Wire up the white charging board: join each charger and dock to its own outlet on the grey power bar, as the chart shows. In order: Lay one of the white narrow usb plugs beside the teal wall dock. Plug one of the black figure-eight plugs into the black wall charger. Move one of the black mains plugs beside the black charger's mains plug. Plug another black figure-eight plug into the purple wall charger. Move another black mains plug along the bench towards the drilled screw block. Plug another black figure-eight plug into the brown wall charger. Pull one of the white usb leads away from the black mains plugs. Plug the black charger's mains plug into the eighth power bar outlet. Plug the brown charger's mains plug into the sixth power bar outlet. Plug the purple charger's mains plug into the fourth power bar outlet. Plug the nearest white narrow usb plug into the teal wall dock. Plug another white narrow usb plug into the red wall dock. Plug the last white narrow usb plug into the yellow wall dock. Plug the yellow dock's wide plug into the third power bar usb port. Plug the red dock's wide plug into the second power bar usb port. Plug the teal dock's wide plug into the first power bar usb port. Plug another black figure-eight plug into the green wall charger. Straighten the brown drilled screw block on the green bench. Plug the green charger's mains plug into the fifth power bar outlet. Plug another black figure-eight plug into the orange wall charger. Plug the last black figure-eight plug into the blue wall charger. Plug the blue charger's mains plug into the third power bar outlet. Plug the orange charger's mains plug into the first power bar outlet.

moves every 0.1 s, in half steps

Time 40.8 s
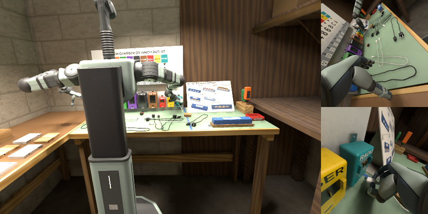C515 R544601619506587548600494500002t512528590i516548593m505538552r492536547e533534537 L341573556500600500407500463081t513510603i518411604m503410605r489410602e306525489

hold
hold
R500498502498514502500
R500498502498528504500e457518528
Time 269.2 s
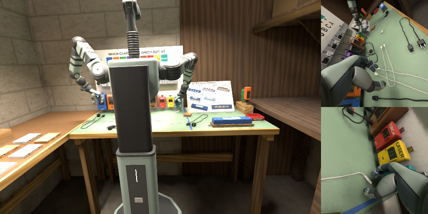C515 R541602613509599488440515579038t513514604i520565605m505565605r492534555e559498553 L374573566500600500407500462038t513486604i520435605m506435605r492466555e369465535

R502498498
hold
hold
hold
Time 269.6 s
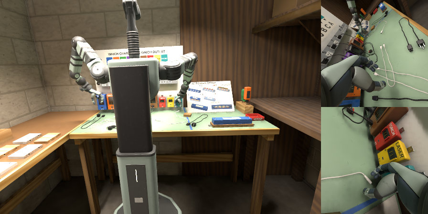C515 R541601613509599489440514579038t513514604i520565605m505565605r492534555e559497553 L374573566500600500407499463038t513486604i520435605m506435605r492466555e370465535

R502498500
R504498500 L502500500
hold
hold
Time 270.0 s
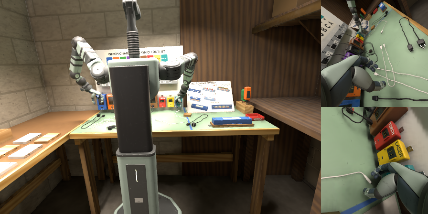C515 R542601613509599489440514579038t513514604i520565605m505565605r492534555e559498553 L374573566500600499407499463038t513486604i520435605m506435605r492466555e370465535

hold
R508514508 L500498498
R515528517
R513534513500500502500
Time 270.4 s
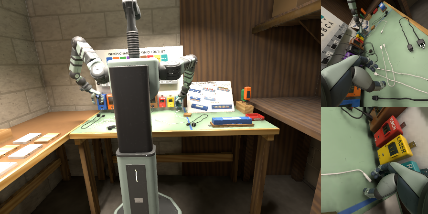C515 R543605616509599489440514579038t513514604i520565605m505565605r492534555e558501554 L374573566500600500407499463038t513486604i520435605m506435605r492466555e370465535

R506528504
R502518496
R502510494
R504506492
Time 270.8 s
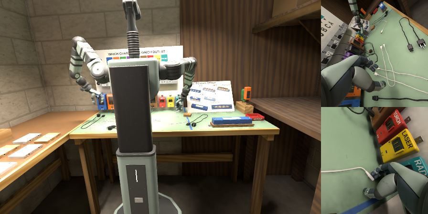C515 R544609615508599489440514579038t513514604i520565605m505565605r492534555e558505555 L374573566500600500407499463038t513486604i520435605m506435605r492466555e370465535

R508504492
R507504490
R507504490
R505504490
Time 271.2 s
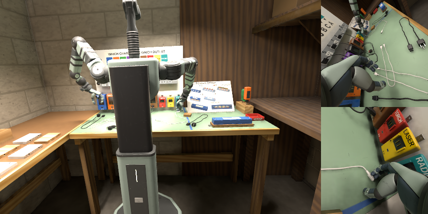C515 R545610614508599489440514579038t513514604i520565605m505565605r492534555e559505555 L374573566500600500407499463038t513486604i520435605m506435605r492466555e370465535

R505504490
hold
hold
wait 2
R498502494
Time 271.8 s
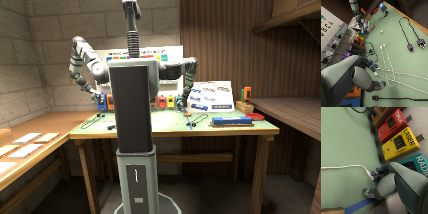C515 R545610613508599489440513579038t513514604i520565605m505565605r492534555e560505554 L374573566500600500407499463038t513486604i520435605m506435605r492466555e370465535

R494504490
R483504483
R475502475
R466502470i501501500
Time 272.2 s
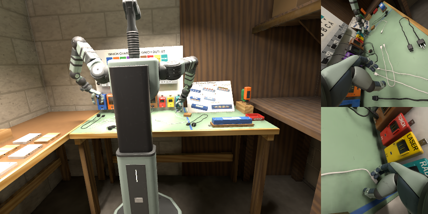C515 R542610610508599489440513579038t513514604i520564605m505564605r492534555e560504554 L374573566500600500407499463038t513486604i520435605m506435605r492466555e370465535

R466502470500498498500
R475502475500484498500m500501501
R485500485500470500500
R489498489500462502500
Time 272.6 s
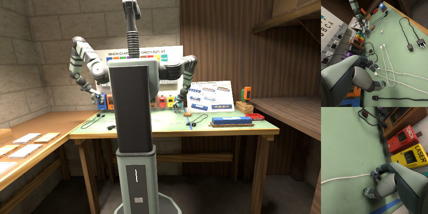C515 R537611606510599490430514570038t513514604i520565605m505565605r492534555e558502555 L374573566500600500407499463038t513486604i520435605m506435605r492466555e370465535

R491498488500462500500e496508504
R493498488500462500500
R493498488500462500500
R495500486500462500500
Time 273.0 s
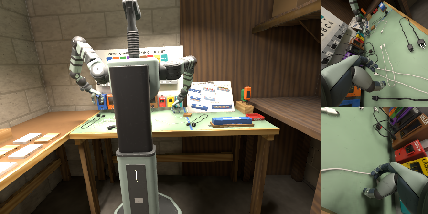C515 R535610605512599493415514551038t513514604i520565605m505565605r492534555e557503555 L374573566500600500407499463038t513486604i520435605m506435605r492466555e370465535

R495500486500462500500
R495498486500462500500
R497498486500462500500
R499498486500462500500
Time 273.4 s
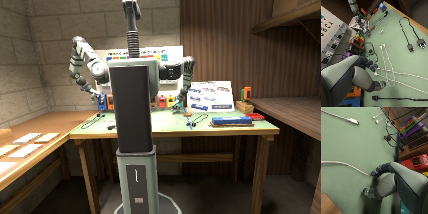C515 R534610602514599497404514523038t513514604i520565605m505565605r492534555e554504557 L374573566500600500407499463038t513486604i520435605m506435605r492466555e370465535

R497500486500462500500
R499500486500462500500
R499500484500464500500
R501498486500464500500
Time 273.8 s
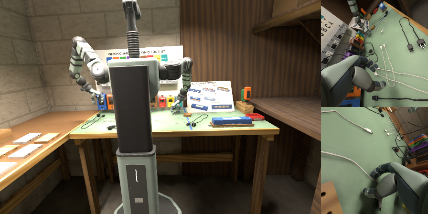C515 R534611599514599501401514496038t513514604i520565605m505565605r492534555e551505559 L374573566500600500407499463038t513486604i520435605m506435605r492466555e370465535

R501496486500464500500
R497486488500476500500
R492472492
R482452495
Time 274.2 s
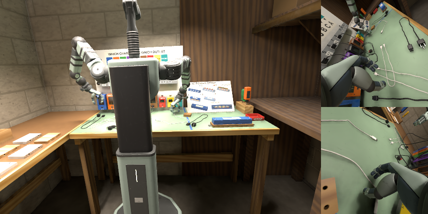C515 R533607598514599503403514482038t513514604i520565605m505565605r492534555e548502560 L374573566500600499407499463038t513486604i520435605m506435605r492466555e370465535

R476442493
R482456495
R494482496
hold
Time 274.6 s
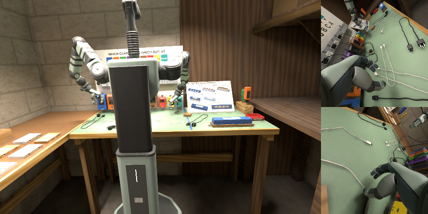C515 R530600597514599503403514483038t513514604i520565605m505565605r492534555e547495559 L374573566500600500407500463038t513486604i520435605m506435605r492466555e370465535

hold
hold
hold
Ri500501500m500499500
Rt500494501i498507501m499491496
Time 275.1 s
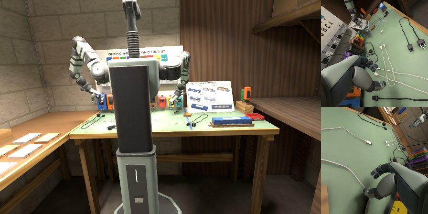C515 R530600597514599503403514483038t513514604i520565605m505565605r492534555e547495559 L374573566500600500407499463038t513486604i520435605m506435605r492466555e370465535

Rt500486501i496516501m499479483
Rt500479499i494520499m500474466
Rt500481498i495517498m501483467
Ri496510498m501492477
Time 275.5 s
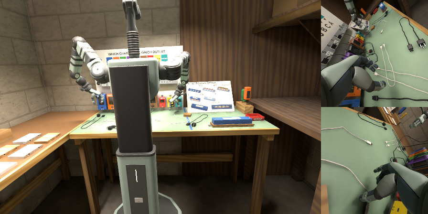C515 R530600598514599503403514483054t513495604i515585605m505538575r492534555e547495559 L374573566500600500407499463038t513486604i520435605m506435605r492466555e370465535

Rm501498488
hold
hold
R495494476504514504500t500507501i500497501
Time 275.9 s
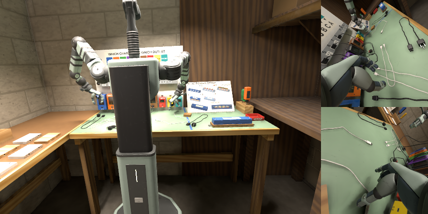C515 R530600597514599503403514483060t513489603i513587604m506536563r492534555e547495559 L374573566500600500407499463038t513486604i520435605m506435605r492466555e370465535

R488490459506528506500t500510498i500494500
R494488456508534506500t500512494i500491496
R504490468508536506500t500511489i500490491e541480470
R513494479510536505500t500510489i500490488
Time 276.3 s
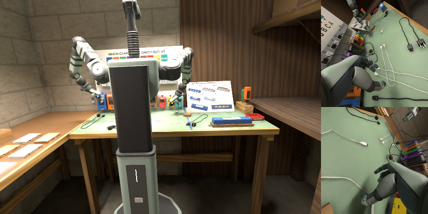C515 R529598590511599505401511505041t513503599i513576601m506536563r492534555e553488553 L374573566500600500407500463038t513486604i520435605m506435605r492466555e370465535

R517498485510536505500t500510492i500491490
R521498489510536503500t501511496i501491494
R522498491510536502500t501510498i501490498
R522500495512536501500t501506499i501495499
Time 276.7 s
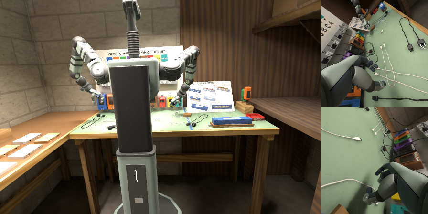C515 R532598588510599510405507531022t514515591i514565592m506536563r492534555e561487548 L374573566500600499407499463038t513486604i520435605m506435605r492466555e370465535

R522500499512538501500i500495500
R520502507510536500500t500500499i500496500
R519502515510536498500t500499500
R513506525512536497500t500501500
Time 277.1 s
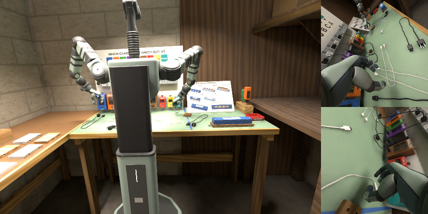C515 R537598590514598514417503555017t514518590i514559592m506536563r492534555e565487544 L374573566500600500407499463038t513486604i520435605m506435605r492466555e370465535

R510508534512536495500t500500501
R506510544510536496500t500505499i501495498m500500498r500500499
R503510556510536496500t500501500i500499500m500500499r500500501
R499512562508532494500t500502500i500498500
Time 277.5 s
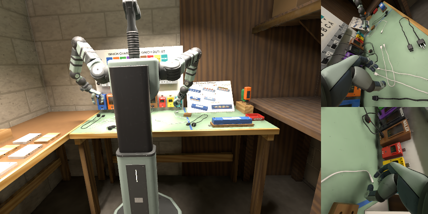C515 R538600599521596517434501575013t514521590i515556591m506536562r492534555e563491548 L374573566500600500407499463038t513486604i520435605m506435605r492466555e370466535

R495510560508526494500i499502501r500500501
R496506536506516498500
R499502512502506500500i500502500
Ri500501500
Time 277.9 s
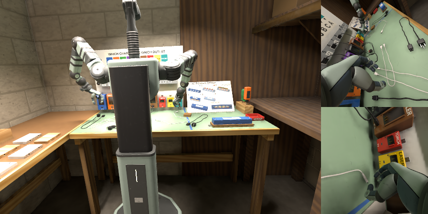C515 R538602608525595517445500583013t514521591i514557591m506536562r492534556e558493552 L374573567500600499407499463038t513486604i520435605m506435605r492466555e370465535

hold
hold
hold
R500510508507500490500
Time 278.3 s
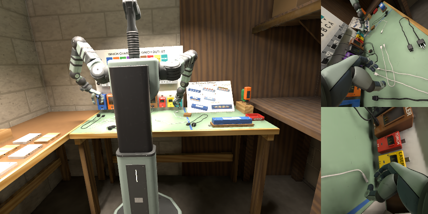C515 R538602608525595517444500583013t514521591i514558591m506536562r492534556e558493552 L374573566500600500407499463038t513486604i520435605m506435605r492466555e370465535

R501522518513500481500e481528521
R501528522515500477500
R501528524515500477500
R501528524517498477500
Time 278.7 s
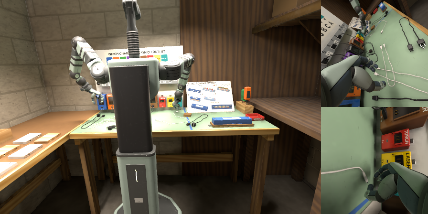C515 R539606612537590525444500583013t514521591i514558591m506536562r492534556e553499557 L374573566500600500407499463038t513486604i520435605m506435605r492466555e370465535

R499528520515498477500
R499528512509500486500
R500528504
R502524498
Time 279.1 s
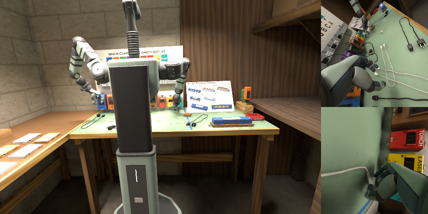C515 R539613616548582532444500583013t514521591i514558591m506536562r492534556e548506561 L374573566500600500407499463038t513486604i520435605m506435605r492466555e370465535

R502516496
R502508498
hold
hold
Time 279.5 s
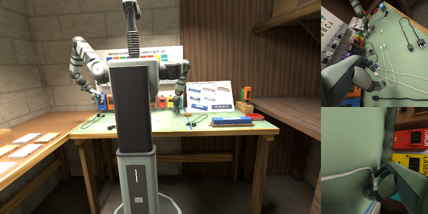C515 R539616616548582532444500583013t514521591i514558591m506536562r492534556e547508561 L374573566500600500407499463038t513486604i520435605m506435605r492466555e370465535

hold
Rt500503500i500497500
Rt501505500i501495500
hold
Ri501495500
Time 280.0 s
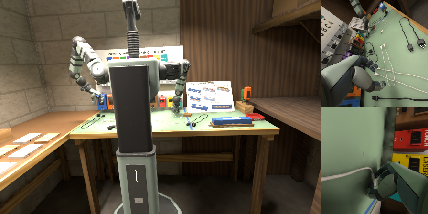C515 R539615616548582532444500583007t515525591i515553591m506536562r492534556e547508561 L374573566500600500407499463038t513486604i520435605m506435605r492466555e370465535

Ri500495500
Rt500501500i500495500
Ri500501500
Rt500501499i501498499r500500499
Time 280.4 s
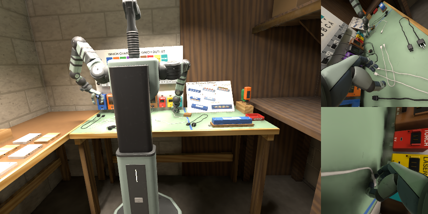C515 R539615616548582532444500583004t515526591i515550592m506536562r492534556e547508561 L374573566500600500407499463038t513486604i520435605m506435605r492466555e370465535

Rt500503498i501496498m500500498r500500497
Rm500500497
Rt500503499i500496499
Rm500500497r500500498
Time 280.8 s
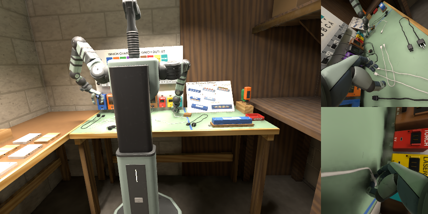C515 R539615616548582532444500583001t515528589i516547591m506536559r492534553e547508561 L374573566500600500407499463038t513486604i520435605m506435605r492466555e370465535

R502496498i500497499m500500497r500500498
R502492498t501503500r500500498
R502488498i501496498m500500497r500500498
R500486498r500500498
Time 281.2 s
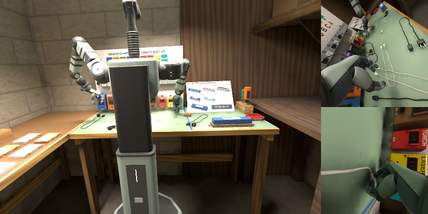C515 R539614616548582532444500583001t515528590i516547591m506536556r492534550e547507561 L374573566500600500407499463038t513486604i520435605m506435605r492466555e370465535

R500488498t500503499m500501498
Rt500504499r500501498
hold
hold
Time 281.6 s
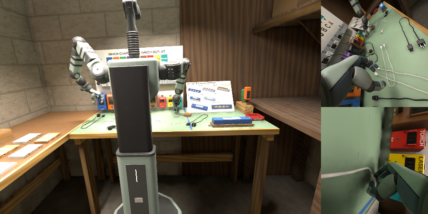C515 R539613616548582532444500583001t515529590i516547591m506537554r492535548e547506561 L374573566500600500407499463038t513486604i520435605m506435605r492466555e370465535

R494498494500486500500t501509496i501491495m500500501
R486498493500472500500t502517490i503484489r500500501
R482496491502466500500t503523484i505479483r499501500
R484496491502464500500t504523484m500500499
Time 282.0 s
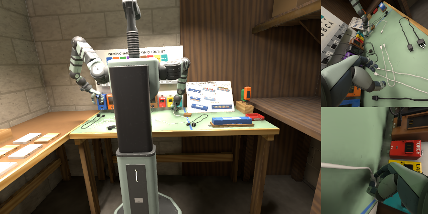C515 R535613615541582541429500571000t514529590i516547592m506537555r491536549e547505561 L374573566500600500407499463038t513486604i520435605m506435605r492466555e370465535

R484496491500464500500i505478482r500501499
R484498493500466502500i505478481m500500498r500500499
R482498493500466502500r500500499
R484498491500466500500e504512500
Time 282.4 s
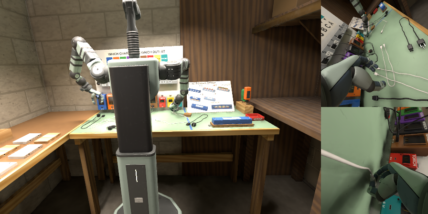C515 R532612615531582548416500554000t514530590i516547592m506537553r491536548e547506561 L374573566500600500407499463038t513486604i520435605m506435605r492466555e370465535

R482496493500466500500e502508500
R484496491500466500500e502508500
R484496493500464500500
R482498493500466500500
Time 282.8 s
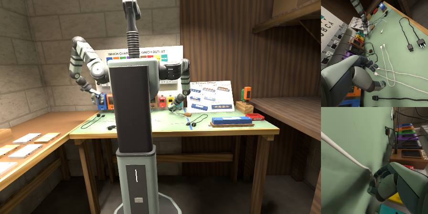C515 R527612614517582555404501528000t514530590i516547592m506537553r491536547e547507561 L374573566500600500407499463038t513486604i520435605m506435605r492466555e370465535

R478498491500464502500
R475500485500464502500
R475500483500464500500
R473498485500464500500
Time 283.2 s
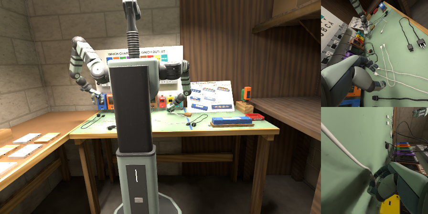C515 R521612611502582557400501503000t514530590i516547592m506537553r491536547e546510562 L374573566500600500407499463038t513486604i520435605m506435605r492466555e370465535

R473498485500464500500
R473500485500464500500
R473500485500464500500
R473498485500464500500
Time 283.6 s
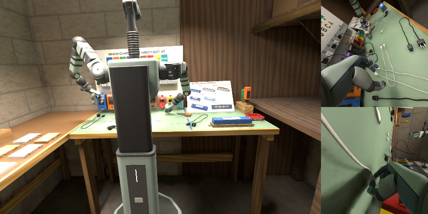C515 R515612609487582556403501477000t514530590i516547592m506537553r491536547e543512563 L374573566500600500407499463038t513486604i520435605m506435605r492466555e370465535

R473498485500464500500
R473498485500464502500
R473498485500464502500
R473500485500464500500
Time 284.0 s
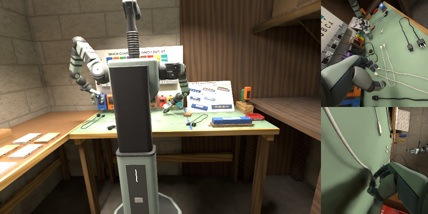C515 R509612606473582551412500452000t514530590i516547592m506537553r491536547e540515564 L374573566500600500407499463038t513486604i520435605m506435605r492466555e370465535

R475500481498464502500
R475500475496466504500
R477500473494466506500
R477502473494466506500
